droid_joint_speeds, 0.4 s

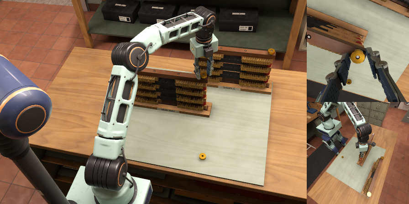R joints -1 49 -37 63 28 76 -69, 617 -193 1086, 0 0 -100, 59 -81 0, 38. Torso joints 430. Base. Camera -403 -382 2131, 60 26 -76, 27 -96 -11

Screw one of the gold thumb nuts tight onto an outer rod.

[0.19, -0.09, 0.41, 0.00, -0.33, -0.07, -1.93, 0.73, -0.001, 0.000, 0.000, 0.000]
